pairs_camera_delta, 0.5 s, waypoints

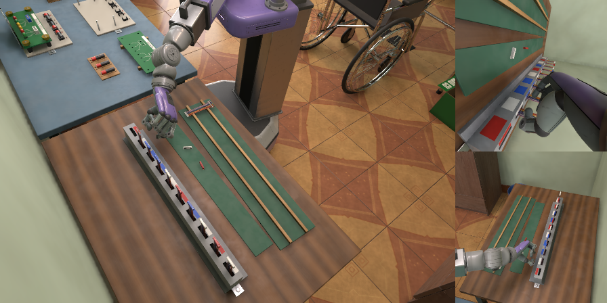R -222 -48 898, -63 77 11, 70 62 -35, 11, tips 17 27 104, 17 68 106, 7 36 87, -9 31 78, -18 32 70. Base. Camera 1593, 7 -58 -81

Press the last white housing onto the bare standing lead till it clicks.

position x=+60 y=+1 z=+19 rotation rx=+21.7 ry=+0.5 rz=-25.4 grip=+1 thumb thumb_x=+0 thumb_y=+0 thumb_z=+0 index index_x=+0 index_y=-1 index_z=+0 middle middle_x=+0 middle_y=+0 middle_z=+0 ring ring_x=+0 ring_y=+0 ring_z=+0 little little_x=+0 little_y=+0 little_z=+0 | base forward=+0 left=+0 turn_left=+0.0
